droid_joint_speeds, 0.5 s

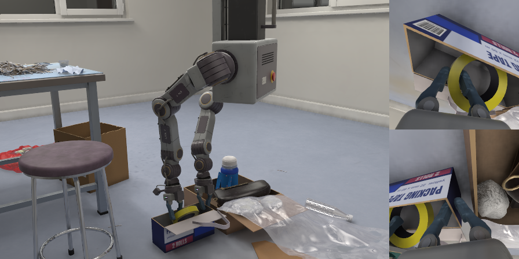R joints 46 -16 33 54 23 6 22, 164 31 98, -12 21 -97, -50 -86 -12, 2. L joints 62 -12 8 65 25 -11 -16, 225 175 113, -21 24 -95, -40 -91 -14, 16. Torso joints 21. Base. Camera -451 1390 828, 42 -87 -26, -90 -43 -2

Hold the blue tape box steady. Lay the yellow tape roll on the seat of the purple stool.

[0.00, 0.00, 0.00, 0.00, 0.00, 0.00, 0.00, 1.00, 0.63, 0.14, 0.10, 0.85, -0.02, 0.21, 0.07, 1.00, 0.000, 0.000, 0.000, 0.000]
